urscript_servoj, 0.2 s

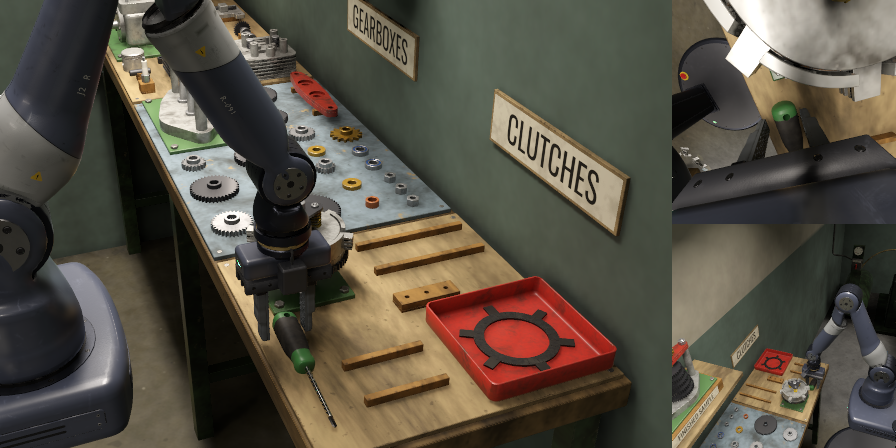R joints 3 35 117 0 28 -91, 377 -14 26, -1 0 -100, 100 -2 -1, 46. Torso joints 478. Base. Camera 83 -880 715, 33 79 -51, 92 -39 0
servoj([0.0452, 0.6131, 2.0355, -0.0018, 0.4972, -1.5934])
rq_move(147)
set_torso([0.478])
set_base([0.000, 0.000, 0.0000])

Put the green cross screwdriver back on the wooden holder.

servoj([0.0462, 0.4736, 2.0369, -0.0017, 0.6336, -1.5946])
set_base([0.000, 0.000, -0.0001])
